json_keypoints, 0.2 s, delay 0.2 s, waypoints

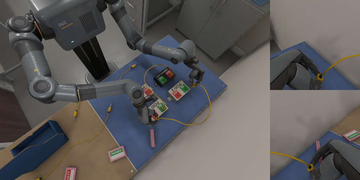R 716 43 124, 41 55 -72, 54 -79 -30, 1, tips 16 35 123, 25 59 124, 6 45 63, -14 42 56. L 701 359 119, 50 -48 -72, -44 -86 26, 2, tips 17 -33 123, 24 -58 125, 6 -45 63, -14 -43 57. Base. Camera 714 -88 800, -27 20 -94, 61 80 -1
{"right": {"points": [667.0, -22.8, 210.5, 710.8, 51.7, 126.6, 722.0, 35.3, 120.4], "thumb": [15.5, 34.7, 122.6], "index": [24.6, 58.8, 123.8], "middle": [5.6, 45.1, 63.4], "ring": [-13.5, 42.4, 56.5]}, "left": {"points": [640.3, 416.3, 205.7, 695.7, 349.2, 122.3, 705.6, 368.4, 116.5], "thumb": [16.7, -32.5, 123.4], "index": [24.5, -57.8, 124.6], "middle": [5.6, -44.9, 63.3], "ring": [-13.6, -43.0, 56.5]}, "base": [0.0, 0.0, 0.000]}

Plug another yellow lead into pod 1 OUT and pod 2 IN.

{"right": {"points": [644.5, -11.2, 191.4, 694.3, 66.5, 114.0, 705.1, 50.9, 107.8], "thumb": [22.4, 56.9, 113.5], "index": [22.6, 38.0, 114.3], "middle": [5.6, 45.1, 63.3], "ring": [-13.4, 42.4, 56.4]}, "left": {"points": [621.5, 402.8, 187.1, 683.0, 333.6, 110.1, 692.2, 351.1, 104.4], "thumb": [19.5, -43.6, 120.4], "index": [23.5, -46.6, 120.5], "middle": [5.6, -44.9, 63.2], "ring": [-13.4, -42.6, 56.5]}, "base": [0.2, 0.0, 0.001]}
